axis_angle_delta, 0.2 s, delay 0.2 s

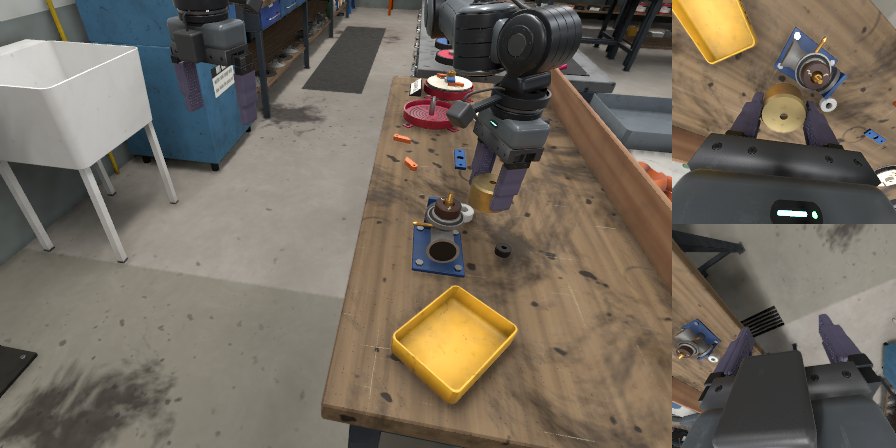R 461 49 249, 0 0 -100, 0 -100 0, 94. L 363 457 164, 0 0 -100, -81 -59 0, 56. Base. Camera 898 453 483, -70 -33 -63, -43 90 1

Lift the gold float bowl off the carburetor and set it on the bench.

right position: 0.0 0.0 0.0
left position: 2.0 7.7 -5.3; rotation: 0.01 -0.01 1.00 7.5; gripper: 5.0
base: 0.0 0.0 0.0
